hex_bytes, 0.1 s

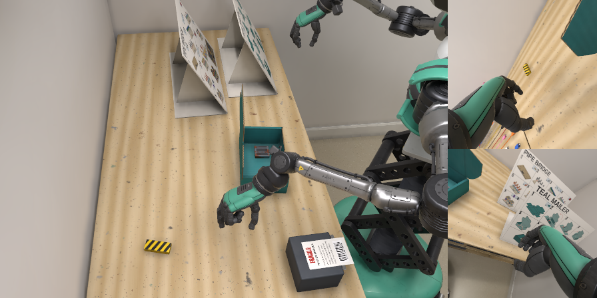R 303 789 1259, 11 99 0, -99 11 10, 28, tips 15 25 124, 21 68 125, 4 68 125, -13 69 122, -28 71 110. L 48 878 563, -2 95 -33, 100 0 -6, 39, tips 16 -10 124, 15 -84 125, 6 -44 74, -10 -40 66, -21 -39 59. Base. Camera 1001, 1 73 68, 100 -2 0

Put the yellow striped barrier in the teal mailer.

800800800800800800B578008008008008008008008008008008008008008008007AC6E684D81C7E07F496E800800800800800800800800800800800800800800800800800800
